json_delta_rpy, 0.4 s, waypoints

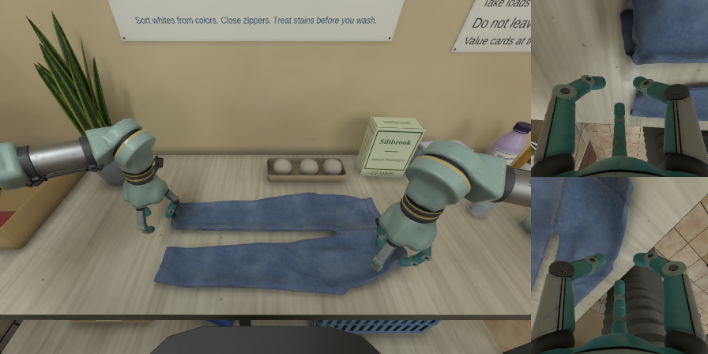R 378 -263 980, 0 0 -100, -99 -13 0, 47, tips 0 -31 147, 27 15 147, -28 16 147. L 502 288 952, 2 10 -99, 46 -88 -8, 46, tips 0 31 147, 27 -15 146, -27 -15 147. Base. Head 0 42. Camera 110 0 1450, 74 0 -67, 0 -100 0

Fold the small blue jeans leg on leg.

{"right": {"position": {"x": -1.9, "y": 8.2, "z": -16.5}, "rotation": {"roll": 0.0, "pitch": 0.1, "yaw": 2.6}, "thumb": {"thumb_x": 0.0, "thumb_y": -0.3, "thumb_z": 0.1}, "index": {"index_x": -0.6, "index_y": 0.3, "index_z": 0.5}, "middle": {"middle_x": -0.2, "middle_y": -0.6, "middle_z": 0.5}}, "left": {"position": {"x": -50.3, "y": -19.1, "z": -3.7}, "rotation": {"roll": -2.6, "pitch": -0.4, "yaw": 20.5}, "grip": 0.33, "thumb": {"thumb_x": 0.0, "thumb_y": 0.3, "thumb_z": 0.0}, "index": {"index_x": 0.5, "index_y": -0.4, "index_z": 0.0}, "middle": {"middle_x": 0.0, "middle_y": -0.2, "middle_z": -0.2}}, "base": {"forward": 0.0, "left": 0.1, "turn_left": 0.0}}
